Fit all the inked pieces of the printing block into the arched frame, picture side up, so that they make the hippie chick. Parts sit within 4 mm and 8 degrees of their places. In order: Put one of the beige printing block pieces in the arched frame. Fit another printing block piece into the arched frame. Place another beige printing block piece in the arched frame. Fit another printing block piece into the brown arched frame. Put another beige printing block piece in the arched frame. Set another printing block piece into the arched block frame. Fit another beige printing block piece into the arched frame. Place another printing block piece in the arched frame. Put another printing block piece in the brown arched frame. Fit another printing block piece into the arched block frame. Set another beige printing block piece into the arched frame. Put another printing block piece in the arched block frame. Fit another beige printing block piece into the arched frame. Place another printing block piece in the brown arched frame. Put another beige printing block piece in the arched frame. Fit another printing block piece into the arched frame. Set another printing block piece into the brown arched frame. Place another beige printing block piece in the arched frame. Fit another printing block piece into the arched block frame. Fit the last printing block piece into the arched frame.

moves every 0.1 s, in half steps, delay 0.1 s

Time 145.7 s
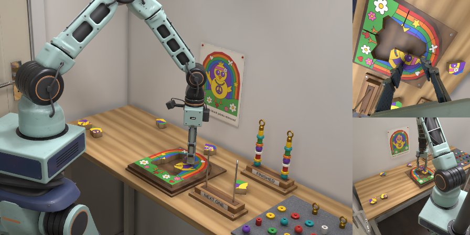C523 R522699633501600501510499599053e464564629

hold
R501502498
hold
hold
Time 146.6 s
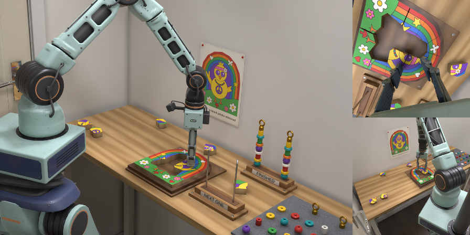C523 R523700633501600501509499600059e464564629

hold
R500496500
R500480500
R495464503500498500492
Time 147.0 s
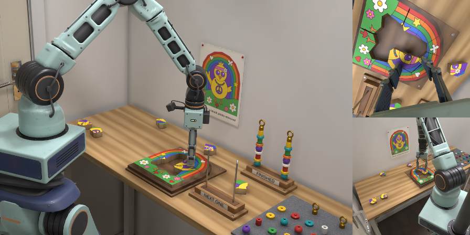C523 R523700633500600501509499600060e464564629

R475462519500488500500
R450468539500474500500
R425480558498458499500
R411490568498446499500
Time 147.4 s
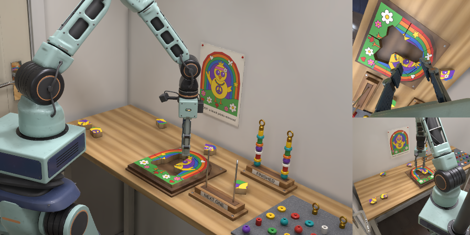C523 R512692641501600501490499600052e454556629

R406498571499442502500
R405500575499442502500
R405500575499442502500
R403500574500442500500
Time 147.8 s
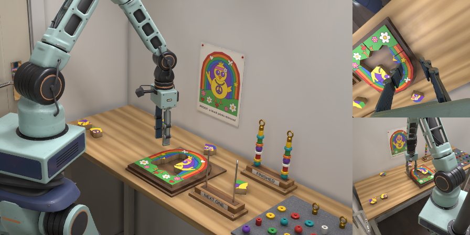C523 R494691655501600500454500589052e447553630

R406500571502444501500
R406500573501442503500
R406500573499442502500
R404500572500444500500
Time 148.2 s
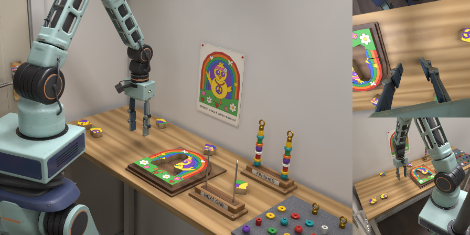C523 R471691672501600500417500556052e435550635

R403500574500442500500
R406500573499444502500e462506526
R405500575501442503500e464510528
R408500574502444501500e469510526
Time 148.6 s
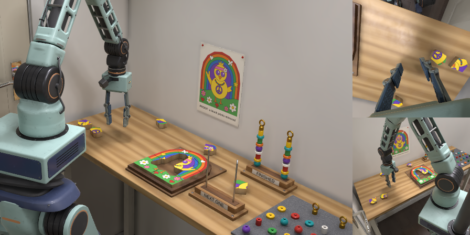C523 R452691686500600500402500521052e429551639

R406500573502444501500
R409502570499444502500
R417504564499442502500
R428506557502444501500
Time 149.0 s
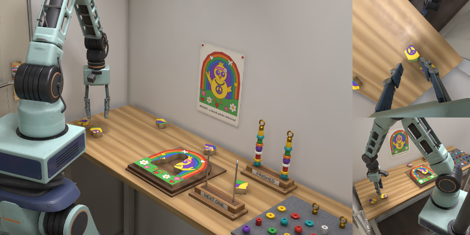C523 R431691702500600500403500477052e422554645

R444508545502452501500
R458510533502458501500
R472512521502470501500
R487512508502482501500
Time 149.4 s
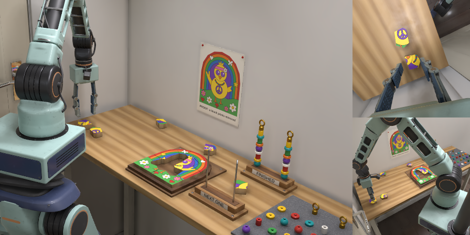C523 R420693711500600501416500445052e419558651

R495506503
R500502500499498502500
hold
hold
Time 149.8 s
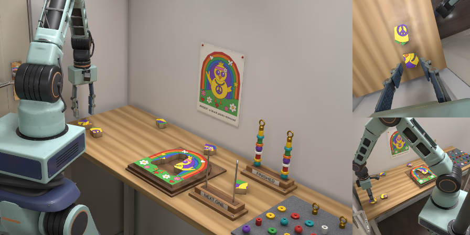C523 R419695711499600501420500440052e419559652

R500518500
R498534499
R498538499
R498534499
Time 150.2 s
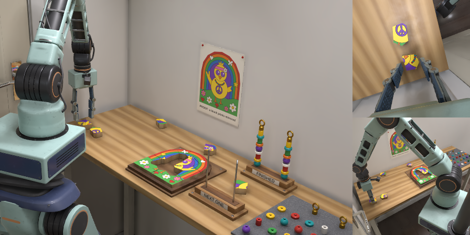C523 R418700711499600500420500441052e420562655

R500526500
R500518500
R500508500
hold
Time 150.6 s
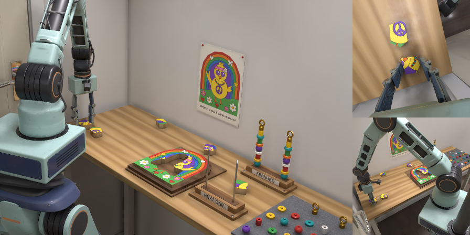C523 R418705711499600500420500441052e420565657

hold
R500500500500502500488
hold
hold
hold
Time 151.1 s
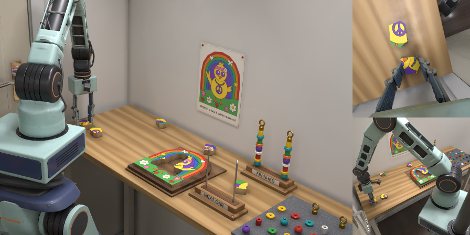C523 R418705711499600501419500441045e420565657

R500488500
R500470500500500500495
R509452492500498500500
R524442478
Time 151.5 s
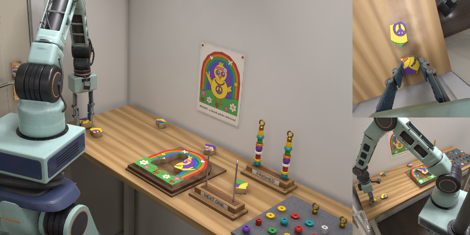C523 R418700711499600501419500441044e420561654

R547446458500496500500
R571464434498494499500
R585482422498494499500
R594492416498494499500
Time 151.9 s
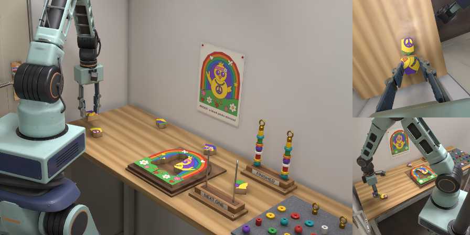C523 R428691702500600501421500439044e424554645

R592498416500492500500
R589500417500492500500
R592500416498494499500
R591500418498494499500
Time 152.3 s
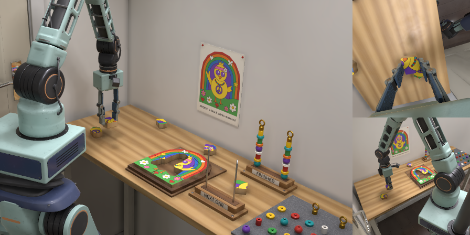C523 R449690684499600501424500434044e434549634

R591502418498494499500
R594500416498494499500
R591500418499494497500
R594500416501494498500
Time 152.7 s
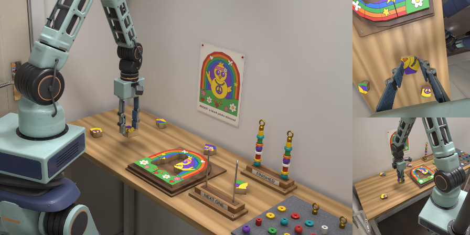C523 R469690666499600501428500431044e444548623

R594500416500494500500
R594500416498492499500
R585502422499492497500
R576506432499494497500
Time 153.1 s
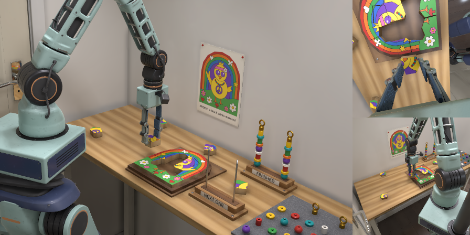C523 R490690648499600501431500427044e453549613

R564510445498494499500
R549516459500494500500
R531518474501496498500
R517516486
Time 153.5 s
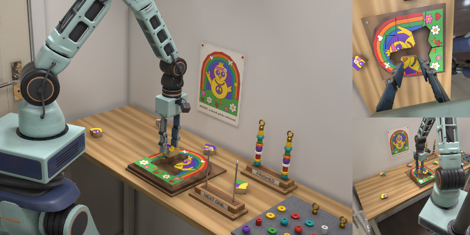C523 R504692635499600501435500424044e461552606

R506510495
R501506498
R500502500
hold
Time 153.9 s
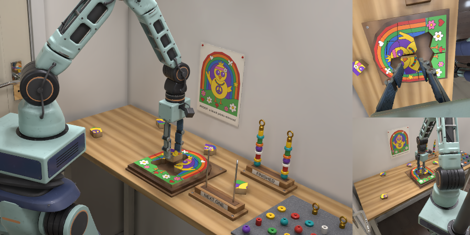C523 R506695634500600501435501424044e463554606

R500500500500498500500
hold
hold
R500502500
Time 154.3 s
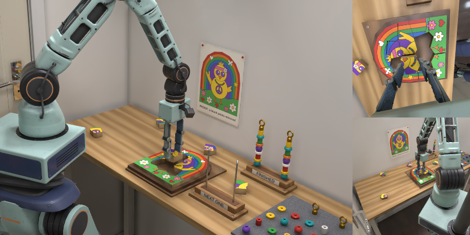C523 R506695633500600501436501423044e463554606

R500506500
R500514500
R500520500
R500522500
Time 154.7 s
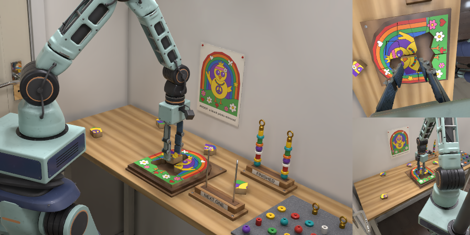C523 R506697633500600501436501423044e464554606

R500524500
R502520501
R503514503
R501506503
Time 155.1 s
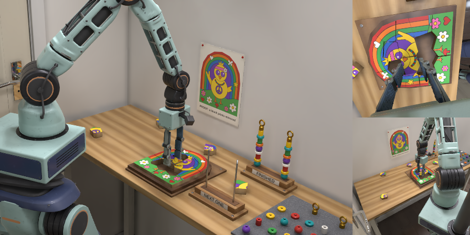C523 R507702634500600501436501423044e467557607

R500502500
hold
R500500500
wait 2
R500500500500500500510
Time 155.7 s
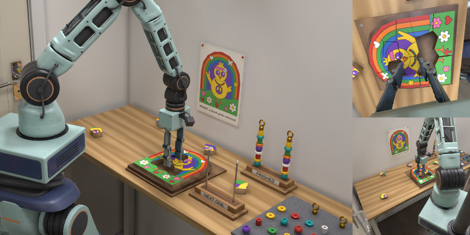C523 R507703634500600501436501423044e468558608

R500500500500500500507
hold
hold
R500490500
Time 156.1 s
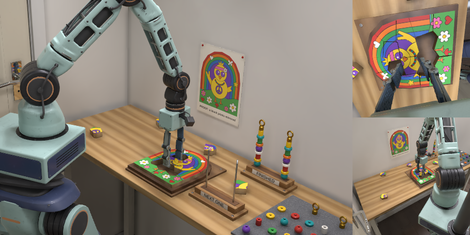C523 R507703634500600501436501423051e468558608

R500472500
R510458509499508502500e476482503
R528454525499522502500e481488515
R551462545498538499500e498504527
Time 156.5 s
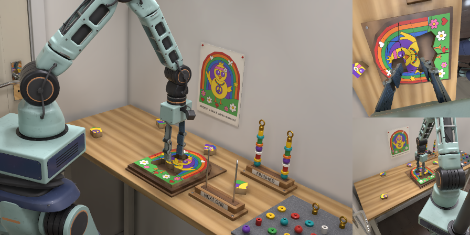C523 R508696635500600501432500426051e465555607

R571478560498552499500e516526541
R582490574500560500500
R587498578500562500500
R582502574501562498500
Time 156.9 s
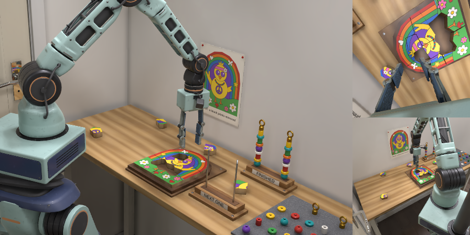C523 R524691650499600500409500459051e467560616

R570506564501560498500
R559506552501558498500
R547510542501552496500
R531512529501538496500
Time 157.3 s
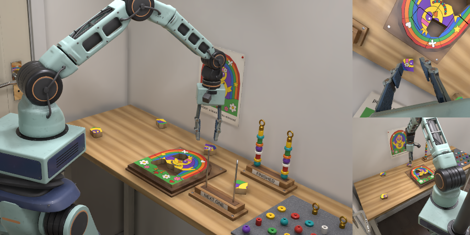C523 R539693664500600500400500507051e474575629

R515512513501524498500
R509508505503514499500
R504506501
hold
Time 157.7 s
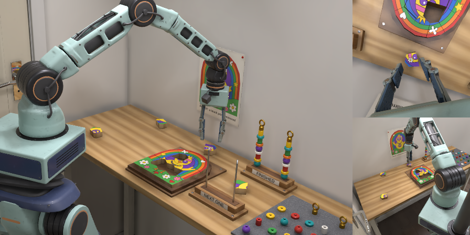C523 R542695666500600501402500519051e475578631

R498500499500500500500
hold
R500506500
R500520500
R500532500
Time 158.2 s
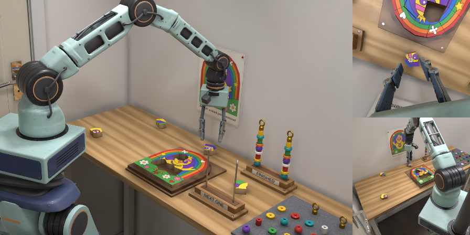C523 R541696666500600501402500519051e476579631

R500532500
R500526500
R500518500
R500512500
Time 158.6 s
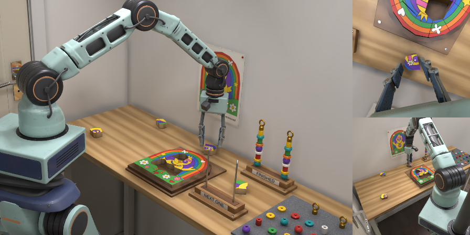C523 R541702666500600501402500519051e477582632

hold
hold
hold
R500500500498500499487
hold
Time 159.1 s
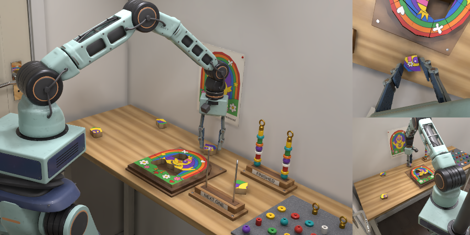C523 R541703666500600501402500519051e477583632

R500500500500500500500
hold
hold
R500500500500500500495
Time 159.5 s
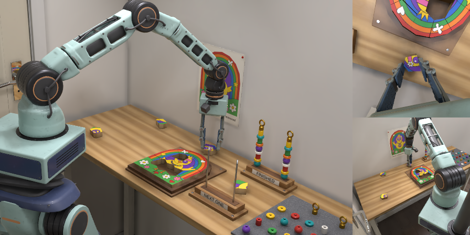C523 R541703666500600500402500519043e477583632

R500488500
R500470500
R490452493500490500500
R475440480500472500500
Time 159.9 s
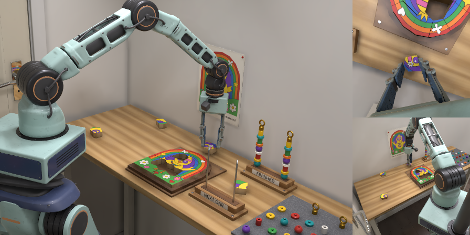C523 R541699666501600501402501518043e475579631

R452442460500452500500
R424462436499434502500
R410484426499422502500
R417498432499420502500
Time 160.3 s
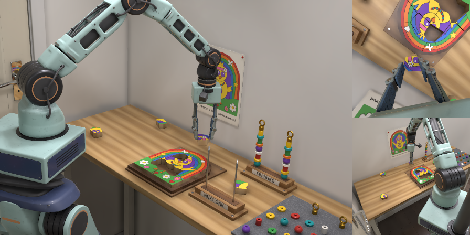C523 R531689657501600501401501485043e469566623

R433510445499426502500
R449518457499434504500
R467520471499448502500
R483518486499468502500
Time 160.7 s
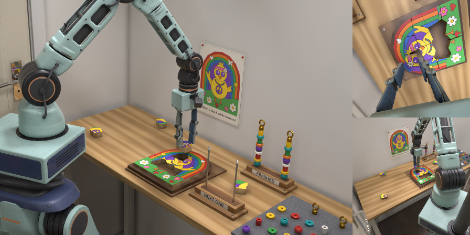C523 R515691644500600501427501431043e465557610

R493512496498482499500
R498506499
hold
hold
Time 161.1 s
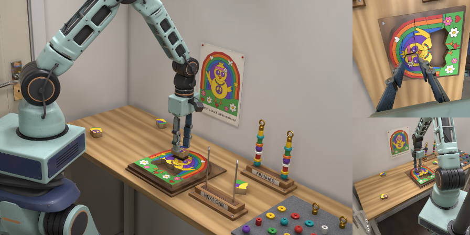C523 R514693642501600500436501423043e466557610

R502504501499500502500
R503510499
R503516499
R500518500
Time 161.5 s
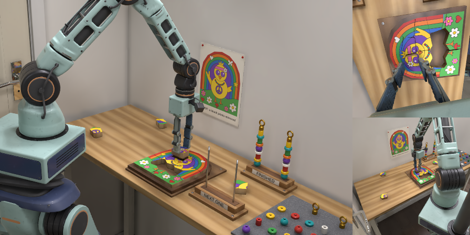C523 R514695642500600500436500423043e467558611

R499518502
R500518500
R501516498
R501512498
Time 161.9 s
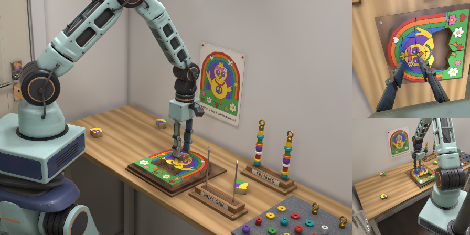C523 R514699642500600500436500423043e469561612

R500506500
hold
hold
hold
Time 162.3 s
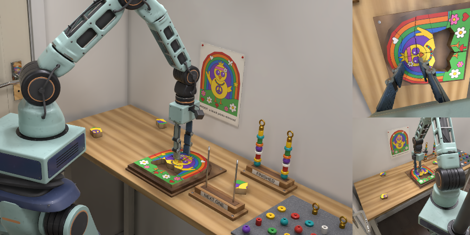C523 R514700642500600500436500423043e469561612

R500500500500498500510
R500500500500498500507
hold
hold
R500490500
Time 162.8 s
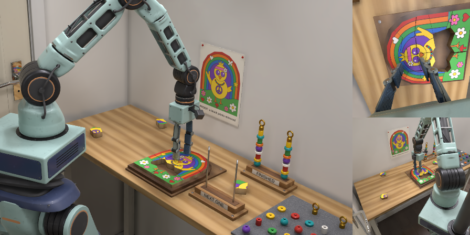C523 R514700642500600500437500423050e470561612

R500472500
R489462507500512500500
R471466518500532500500
R452476533500554500500
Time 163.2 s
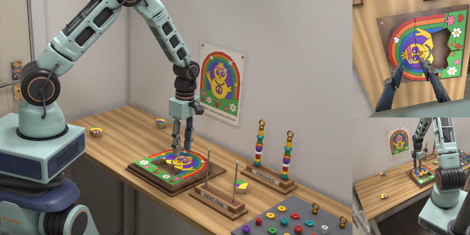C523 R514695643500600500434500425050e467558611

R436486543500574500500
R428492549500584500500
R426496550500588500500
R426498550500590500500
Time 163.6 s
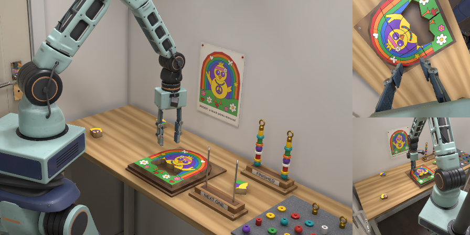C523 R501691651500600501406500466050e456553619

R426500550499590502500
R426500550499588502500
R426500550500590500500
R426500550500590500500
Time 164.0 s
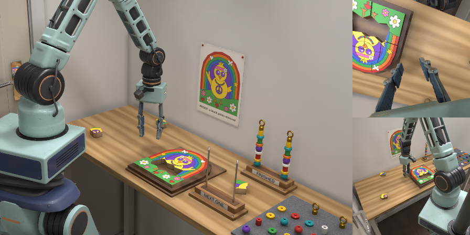C523 R482691663500600500409500541050e440550631

R426500548499588502500
R426500550499588502500
R423500551500590500500
R426500550500588500500e428506534
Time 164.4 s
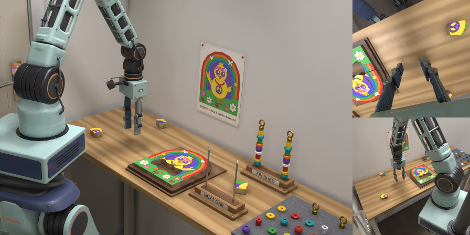C523 R467691673500600500447500585050e430550637

R425500552502590501500
R425502552502590501500
R426502550500588500500
R429504547499588502500
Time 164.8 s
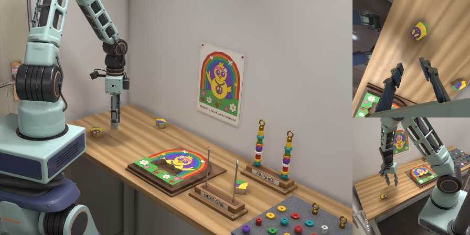C523 R451691684500600501512499599050e414552644

R436506545500590500500
R449508534500584500500
R461510525500572500500
R476512517502556501500
